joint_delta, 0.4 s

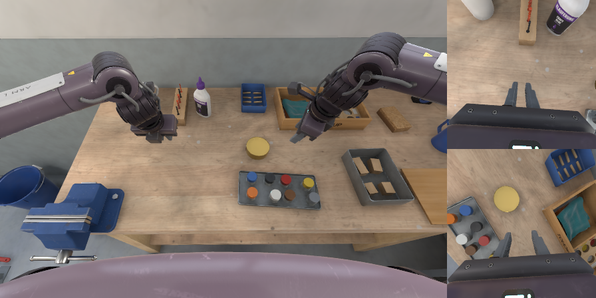R joints 101 58 -104 110 -69 -2 77, 505 -223 131, 23 13 -97, 88 -45 15, 43. L joints 81 49 -85 110 -79 -23 148, 511 181 105, 33 0 -94, -1 -100 0, 16. Torso joints 790. Base. Head 0 56. Camera 127 -1 609, 55 0 -83, 0 -100 0

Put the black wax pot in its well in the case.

R444604527640578479638500 B500500500
